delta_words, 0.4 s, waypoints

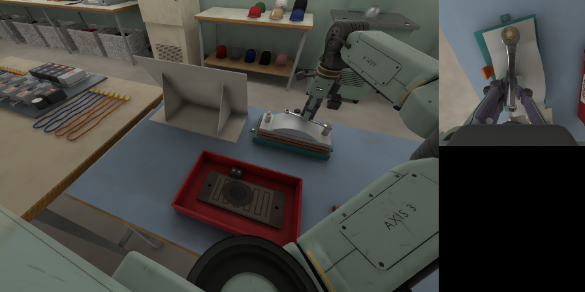R 319 375 489, -1 100 -1, -58 -2 -81, 13. Base. Head 24 48. Camera 1343, 0 74 67, 100 0 0

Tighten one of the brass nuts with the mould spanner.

R right 36 away 30 tipaway 1 cw 33 tipright 1 close 13 B500500500
